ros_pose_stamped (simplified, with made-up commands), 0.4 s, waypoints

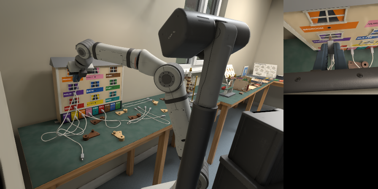R 526 461 1031, 60 27 -75, 41 -91 0, 11. Base. Camera -331 391 1246, 89 -32 -32, -31 -95 9
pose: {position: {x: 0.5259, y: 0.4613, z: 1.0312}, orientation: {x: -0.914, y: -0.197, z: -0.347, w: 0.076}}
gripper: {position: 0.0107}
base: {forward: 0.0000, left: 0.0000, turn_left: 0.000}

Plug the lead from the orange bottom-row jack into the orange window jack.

pose: {position: {x: 0.5436, y: 0.4702, z: 1.0309}, orientation: {x: -0.915, y: -0.198, z: -0.343, w: 0.073}}
gripper: {position: 0.0000}
base: {forward: 0.0001, left: 0.0000, turn_left: 0.000}
